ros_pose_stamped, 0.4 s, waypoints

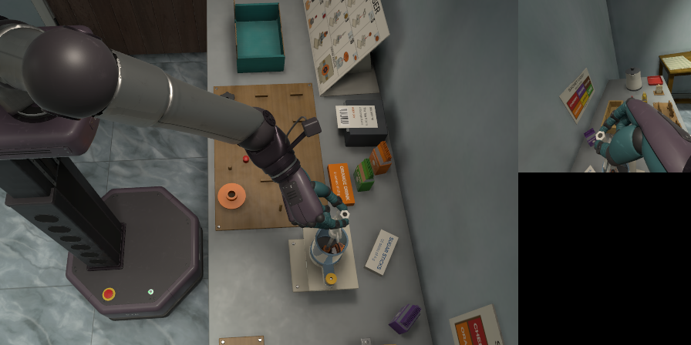R 624 -253 367, 76 -5 -65, -6 -100 1, 3, tips 15 34 124, 16 60 125, 7 45 63, -10 43 56, -22 41 51. Base. Camera 437 -541 1163, 4 43 -90, 100 -6 1
pose: {position: {x: 0.6240, y: -0.2528, z: 0.3669}, orientation: {x: 0.907, y: -0.025, z: 0.420, w: 0.015}}
gripper: {position: 0.0033}
thumb: {thumb_x: 0.0154, thumb_y: 0.0343, thumb_z: 0.1242}
index: {index_x: 0.0160, index_y: 0.0601, index_z: 0.1254}
middle: {middle_x: 0.0067, middle_y: 0.0450, middle_z: 0.0630}
ring: {ring_x: -0.0100, ring_y: 0.0432, ring_z: 0.0558}
little: {little_x: -0.0219, little_y: 0.0414, little_z: 0.0507}
base: {forward: 0.0000, left: 0.0000, turn_left: 0.000}

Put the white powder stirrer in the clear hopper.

pose: {position: {x: 0.6235, y: -0.2525, z: 0.3591}, orientation: {x: 0.906, y: -0.021, z: 0.422, w: 0.014}}
gripper: {position: 0.0000}
thumb: {thumb_x: 0.0177, thumb_y: 0.0462, thumb_z: 0.1207}
index: {index_x: 0.0177, index_y: 0.0483, index_z: 0.1215}
middle: {middle_x: 0.0067, middle_y: 0.0450, middle_z: 0.0629}
ring: {ring_x: -0.0102, ring_y: 0.0434, ring_z: 0.0557}
little: {little_x: -0.0215, little_y: 0.0414, little_z: 0.0507}
base: {forward: 0.0002, left: 0.0000, turn_left: 0.000}
